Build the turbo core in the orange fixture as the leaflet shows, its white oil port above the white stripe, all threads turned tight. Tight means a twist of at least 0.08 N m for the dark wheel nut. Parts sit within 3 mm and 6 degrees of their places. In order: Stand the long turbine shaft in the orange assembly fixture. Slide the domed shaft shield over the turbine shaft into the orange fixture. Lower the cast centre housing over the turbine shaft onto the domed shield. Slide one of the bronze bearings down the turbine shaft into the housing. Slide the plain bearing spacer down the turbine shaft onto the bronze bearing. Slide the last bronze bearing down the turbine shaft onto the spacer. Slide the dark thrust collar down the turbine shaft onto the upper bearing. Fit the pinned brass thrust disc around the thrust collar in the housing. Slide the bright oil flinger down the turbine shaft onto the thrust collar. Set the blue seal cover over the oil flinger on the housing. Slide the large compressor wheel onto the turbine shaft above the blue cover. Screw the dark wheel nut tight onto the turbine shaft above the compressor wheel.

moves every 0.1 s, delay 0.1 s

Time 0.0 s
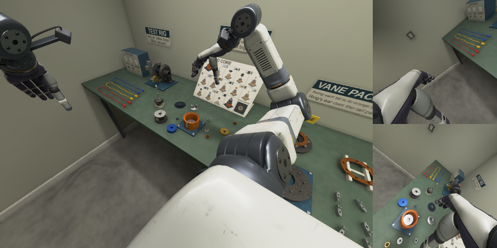C546 R520561379500600500420500560096t515488623i521606624m504606625r487607622l472604602e590569336 L399558334500600500580500440096t515512623i521394624m504394625r487393622l472396602e397538244 E447546

hold
B500500498
B500500494
B501500489
B501500483
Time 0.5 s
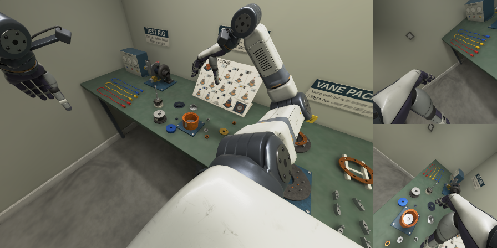C546 R520561379500600500420500560096t515488623i521606624m504606625r487607622l472604602e590569336 L399558334500600500580500440096t515512623i521394624m504394625r487393622l472396602e397538243 E447546

B501500477
B502500471
B502500465
B502500459
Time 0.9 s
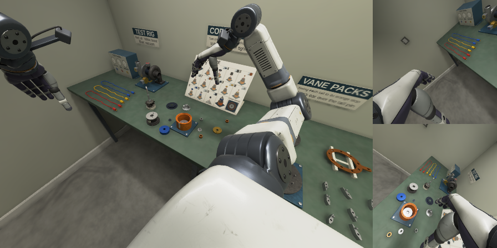C546 R520561379500600500420500560096t515488623i521606624m504606625r487607622l472604602e589569337 L399558334500600500580500440096t515512623i521394624m504394625r487393622l472396602e397538242 E447546

B503500455
B504501450
B504501445
B504501441
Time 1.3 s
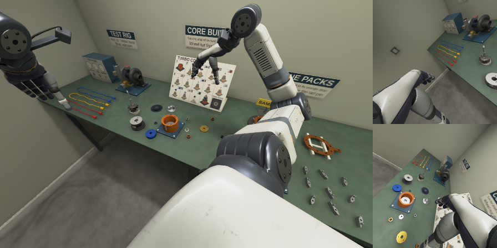C546 R520561379500600500420500560096t515488623i521606624m504606625r487607622l472604602e588569337 L399558334500600500580500440096t515512623i521394624m504394625r487393622l472396602e397538241 E447546

B504501437
B505501433
B505502429
B505503425
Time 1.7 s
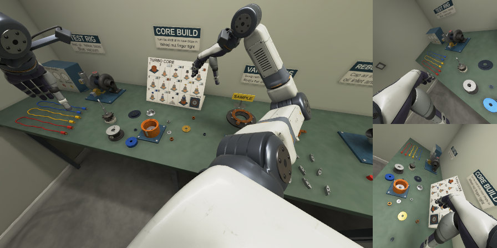C546 R520561379500600500420500560096t515488623i521606624m504606625r487607622l472604602e588569338 L399558334500600500580500440096t515512623i521394624m504394625r487393622l472396602e397538240 E447546

B506503422
B506503422
B506504419
B506504416
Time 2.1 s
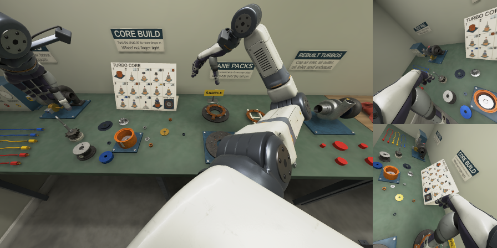C546 R520561379500600500420500560096t515488623i521606624m504606625r487607622l472604602e587569338 L399558334500600500580500440096t515512623i521394624m504394625r487393622l472396602e397538240 E447546

B506505416
B506505414
B506505413
B504506413
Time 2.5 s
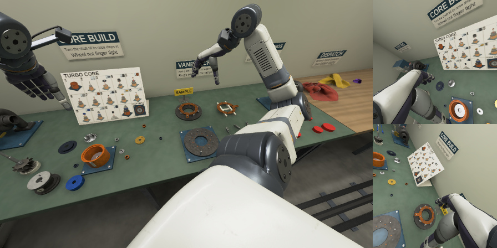C546 R520561380500600500420500560096t515488623i521606624m504606625r487607622l472604602e587569338 L399558334500600500580500440096t515512623i521394624m504394625r487393622l472396602e397538240 E447546

B504507413
B505507414
B504507416
B503506418
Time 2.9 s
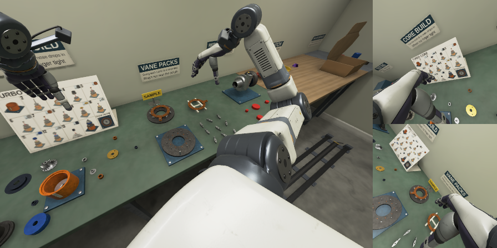C546 R520561379500600500420500560096t515488623i521606624m504606625r487607622l472604602e587569338 L399558334500600500580500440096t515512623i521394624m504394625r487393622l472396602e397538240 E447546

B502506418
B501506421
B502506424
B501506427
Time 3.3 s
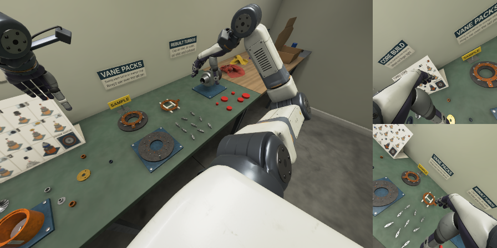C546 R520561379500600500420500560096t515488623i521606624m504606625r487607622l472604602e590569336 L399558334500600500580500440096t515512623i521394624m504394625r487393622l472396602e397538244 E447546

B500506429
B501505434
B501504437
B499504442
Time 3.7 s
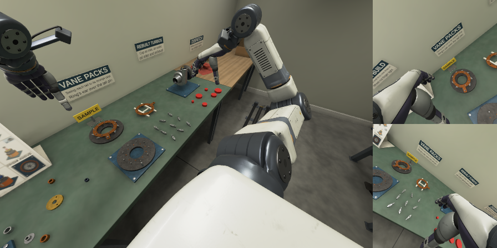C546 R520561379500600500420500560096t515488623i521606624m504606625r487607622l472604602e588569338 L399558334500600500580500440096t515512623i521394624m504394625r487393622l472396602e397538241 E447546

B499504446
B500503451
B500502456
B500502462
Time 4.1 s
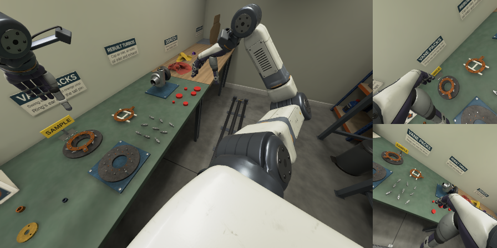C546 R520561380500600500420500560096t515488623i521606624m504606625r487607622l472604602e588569337 L399558334500600500580500440096t515512623i521394624m504394625r487393622l472396602e397538242 E447546

B499502467
B499502472
B500502477
B500501483
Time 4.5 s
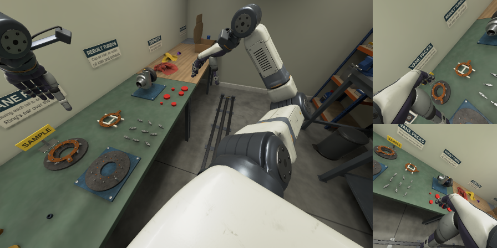C546 R520561379500600500420500560096t515488623i521606624m504606625r487607622l472604602e589569337 L399558334500600500580500440096t515512623i521394624m504394625r487393622l472396602e397538243 E447546

B500500489
hold
hold
hold
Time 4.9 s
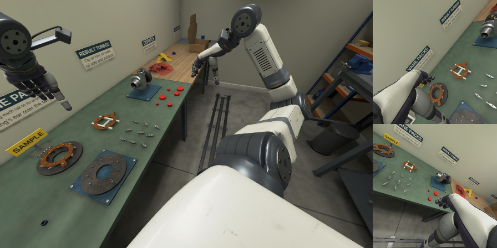C546 R520561379500600500420500560096t515488623i521606624m504606625r487607622l472604602e590569336 L399558334500600500580500440096t515512623i521394624m504394625r487393622l472396602e397538243 E447546

hold
hold
hold
hold
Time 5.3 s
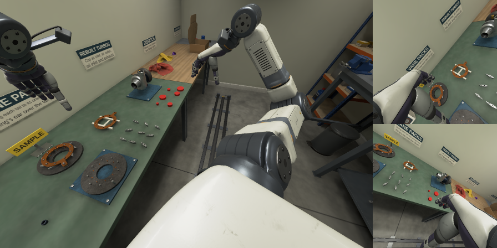C546 R520561379500600500420500560096t515488623i521606624m504606625r487607622l472604602e590569336 L399558334500600500580500440096t515512623i521394624m504394625r487393622l472396602e397538244 E447546

E509500
E528499
E555499
E584498
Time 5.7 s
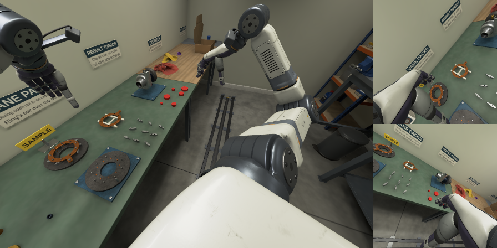C546 R529561378500600500424500565096t515488623i521606624m504606625r487607622l472604602e597569330 L405558340500600500576500435096t515512623i521394624m504394625r487393622l472396602e398538250 E450546

E611497
E635496
E654496
E666496
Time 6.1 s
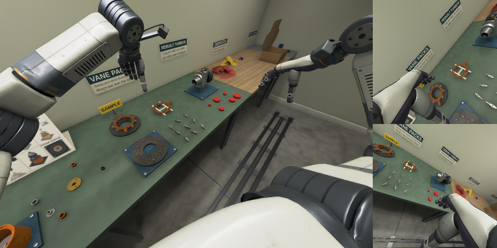C545 R593562348500600500463500593096t515488623i521606624m504606625r487607622l472604602e631569274 L466558371500600500538500407096t515512623i521394624m504394625r487393622l472396602e418538294 E478545

E672496
E670496
E663496
E648496
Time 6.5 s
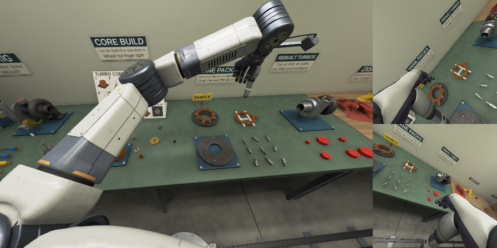C544 R647562255500600500534500594096t515488623i521606624m504606625r487607622l472604602e626570175 L568558357500600500466500406096t515512623i521394624m504394625r487393622l472396602e481539332 E520544

E629497
E604498
E574498
E543499
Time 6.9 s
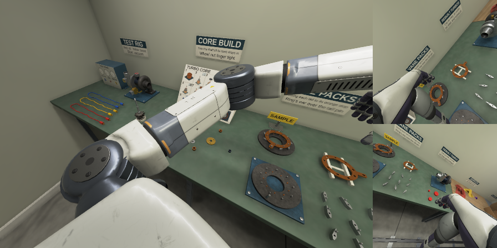C543 R638562175500600500578500563096t515488623i521606624m504606625r487607622l472604602e579570117 L624559303500600500422500437096t515512623i521394624m504394625r487393622l472396602e536539326 E551543

hold
hold
hold
hold
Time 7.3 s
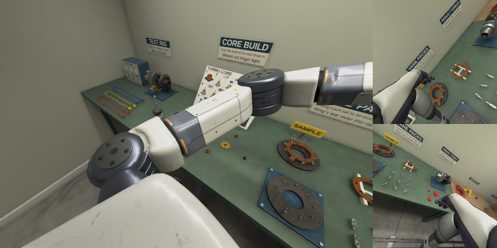C543 R631562160500600500584500554096t515488623i521606624m504606625r487607622l472604602e566570109 L631559289500600500416500446096t515512623i521394624m504394625r487393622l472396602e546539322 E557543

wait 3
Lr500502500
Li501500500m501500500r500520501l501508504
Li502500500r501552487l503537506
Lm502500500r502563458l507561486
Li502500500r502544447l507556457
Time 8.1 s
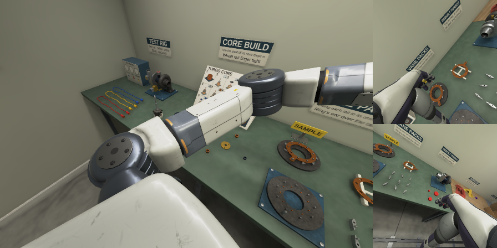C543 R631562160500600500584500554096t515488623i521606624m504606625r487607622l472604602e566570109 L631559289500600500416500446096t515512623i522395624m505394625r488430618l473418609e546539322 E557543

Lr502516459l505528452
Lr501502485l501504470
Lr500500498l500499493
L499500501t500495501i500507501m500506500r500500497l500500498
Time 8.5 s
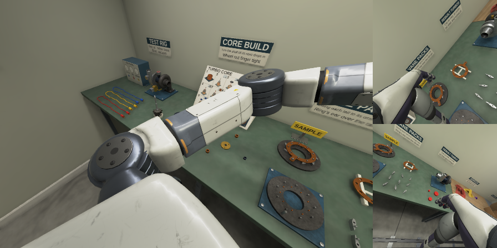C543 R631562160500600500584500554096t515488623i521606624m504606625r487607622l472604602e566570109 L631559289500600500416500446096t515512623i524395624m506394625r490460569l479461561e546539322 E557543

L492499506t500488501i500515501m500512500l500500498
L483499513t500488501i500514501m500512500
L472498521t500487500i500511500m500512500e478498531
L464497527500501500500t500488500i500511500m500512500e471493537
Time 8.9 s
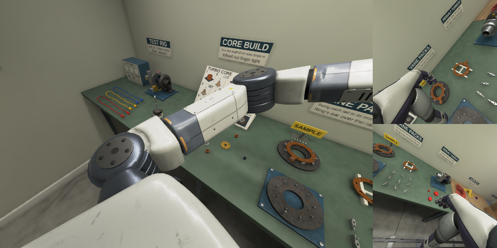C543 R631562160500600500584500554096t515488623i521606624m504606625r487607622l472604602e566570109 L626558293500600500416500446078t515501624i524409626m506405625r490460566l479461560e544540326 E557543

L457496531t500487500i500511500m500512500e466497540
L455496533t500487500i500511500m500512500e464502538
L455496533t500488500i500510500m500512500e462506536
L455495534500501501500i500505500m500505500e460505533
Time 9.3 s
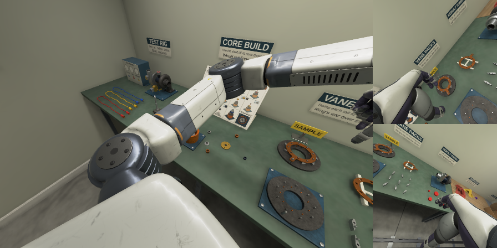C543 R631562160500600500584500554096t515488623i521606624m504606625r487607622l472604602e566570109 L609557306501600500416501446049t515486624i524422626m506420625r490460566l479461559e531539342 E557543

L454495534t500498500i500504500m500505500e457505531
L454495533499502501500t500498500m500503500e455506528
L454495533t500495499i500505499m500505499r500500499e453505525
L454496534500501501500t500498500i500501500m500501500
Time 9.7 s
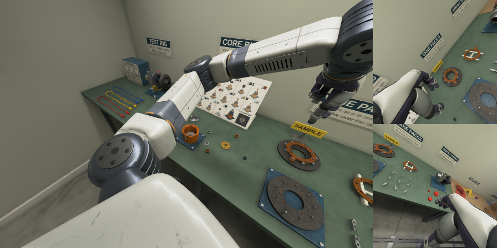C543 R631562160500600500584500554096t515488623i521606624m504606625r487607622l472604602e566570109 L589555320500600500414500448038t515480624i524427626m506427625r490460566l479461559e513541355 E557543

L454496534
L455496533500501500500
L455496533500502500500i500499500
L455496533
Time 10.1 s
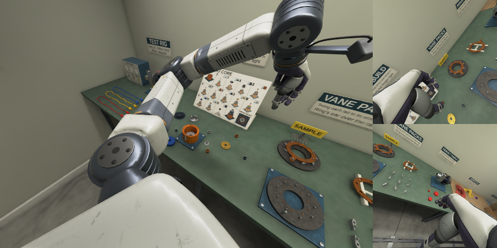C543 R631562160500600500584500554096t515488623i521606624m504606625r487607622l472604602e566570109 L568553335501600500413501450036t515479624i524428626m506427625r490460566l479461559e486545364 E557543

L454496534500501501500
L455496534500501501500
L454496534500502500500
L454497534
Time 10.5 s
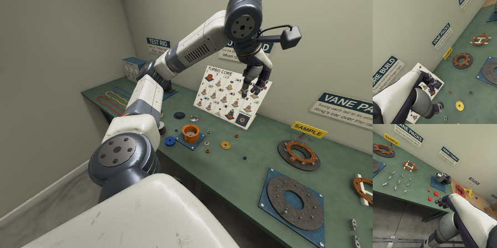C543 R631562160500600500584500554096t515488623i521606624m504606625r487607622l472604602e566570109 L551552348500600500413500451036t515479624i524428626m506427625r490460566l479461559e469548365 E557543

L454498533500501500500
L454498534500501501500
L455499533
L455499534500501500500
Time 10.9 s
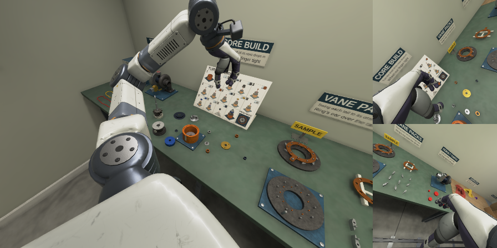C543 R631562160500600500584500554096t515488623i521606624m504606625r487607622l472604602e566570109 L532551362500600500412500453036t515479624i524428626m506427625r490460566l479461559e446550361 E557543

L454500534500502500500
L453500534
L454501533500501500500r500500501
L454502534500501500500
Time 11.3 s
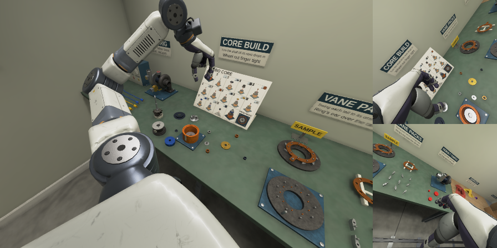C543 R631562160500600500584500554096t515488623i521606624m504606625r487607622l472604602e566570109 L513551376500600500411500455036t515479624i524428626m506427625r490460566l479461559e428550353 E557543

L455504534e476500482
L455506534501501501500e481501484
L455507533501502500500e484501486
L455509533
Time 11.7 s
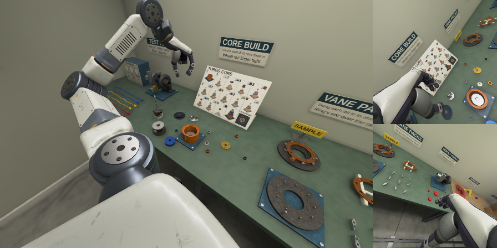C543 R631562160500600500584500554096t515488623i521606624m504606625r487607622l472604602e566570109 L494552390500600500410500456036t515479624i524428626m506427625r490460566l479461559e417550345 E557543

L454510533500501500500
L455513533500501501500
L456516532
L458520531500501500500
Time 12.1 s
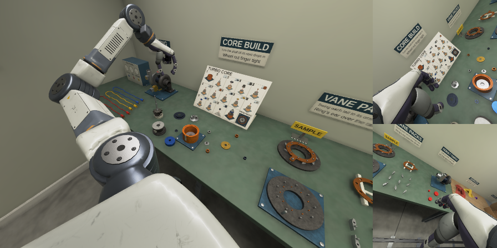C543 R631562160500600500584500554096t515488623i521606624m504606625r487607622l472604602e566570109 L475557404500600500409500458036t515479624i524428626m506427625r490460566l479461559e412550340 E557543

L460525530
L461530529501501501500
L466536525501501501500
L471542521
